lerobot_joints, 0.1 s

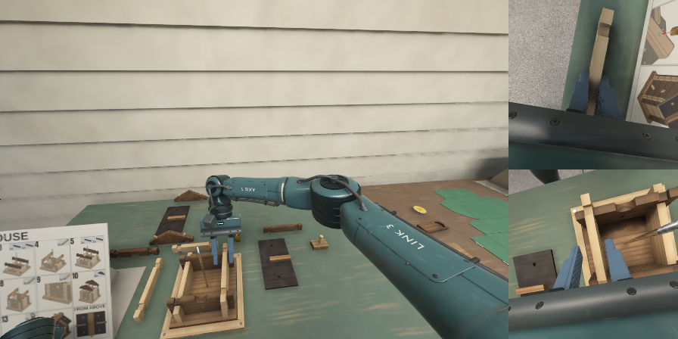R joints 84 -2 -102 55 -63 94 -124, 424 42 141, -50 0 -86, 1 100 0, 32. L joints 65 81 -113 121 -142 79 149, 266 464 24, 1 51 -86, 100 -2 0, 13. Torso joints 499. Base. Head -7 30. Camera 119 -11 603, 86 -10 -49, -12 -99 0
{"right_j1.pos": 83.7, "right_j2.pos": -2.5, "right_j3.pos": -101.5, "right_j4.pos": 55.0, "right_j5.pos": -63.3, "right_j6.pos": 93.9, "right_j7.pos": -123.8, "right_grip.pos": 29, "left_j1.pos": 65.1, "left_j2.pos": 81.4, "left_j3.pos": -112.7, "left_j4.pos": 121.3, "left_j5.pos": -142.0, "left_j6.pos": 78.6, "left_j7.pos": 148.8, "left_grip.pos": 12, "t1.pos": 499.3, "forward.pos": 0.0, "left.pos": 0.0, "turn_left.pos": 0.0, "pan.pos": -6.8, "tilt.pos": 29.7}

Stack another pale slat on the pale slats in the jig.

{"right_j1.pos": 84.2, "right_j2.pos": 0.6, "right_j3.pos": -101.1, "right_j4.pos": 56.8, "right_j5.pos": -63.0, "right_j6.pos": 92.5, "right_j7.pos": -120.8, "right_grip.pos": 29, "left_j1.pos": 66.1, "left_j2.pos": 82.3, "left_j3.pos": -111.6, "left_j4.pos": 123.2, "left_j5.pos": -140.9, "left_j6.pos": 80.5, "left_j7.pos": 148.0, "left_grip.pos": 0, "t1.pos": 499.4, "forward.pos": 0.0, "left.pos": -0.1, "turn_left.pos": 0.0, "pan.pos": -6.8, "tilt.pos": 29.7}
